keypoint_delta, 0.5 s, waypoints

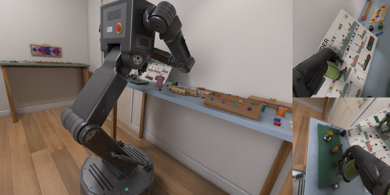R -42 145 1091, -4 100 -1, -19 0 98, 7, tips 18 30 107, 18 61 108, 7 44 66, -10 41 59, -22 41 53. L 15 10 1319, 0 100 1, -99 0 -11, 13, tips 15 -27 124, 15 -67 125, 6 -44 74, -10 -41 66, -21 -40 60. Base. Camera 1005, 3 28 96, 100 -9 0

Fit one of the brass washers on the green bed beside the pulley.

R500504499498500506501500492t500503498i501496498m500500500r500500500l500500500 L500500500505500500496500499i500500500m500500500r500500500l500500499 B500500500
